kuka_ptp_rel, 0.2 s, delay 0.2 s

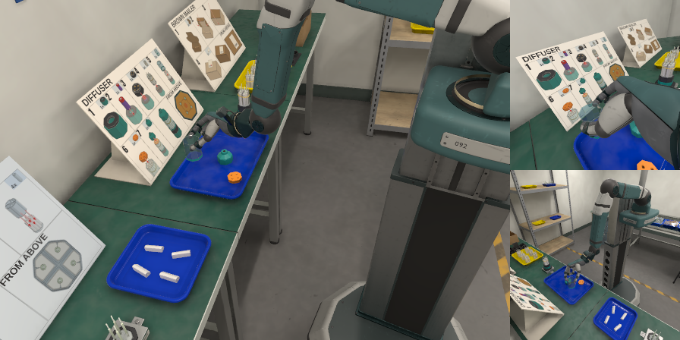R joints 93 71 99 -52 67, 64 -644 142, 52 -63 -57, -77 -64 0, 25, tips 15 19 124, 15 75 125, 6 44 63. Torso joints 833. Base. Camera 739 -80 758, -66 -37 -65, -45 89 -5

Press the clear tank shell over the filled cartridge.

GRIP(9.9)
SET_base({forward -16.7, left -0.1, turn_left 0.53})
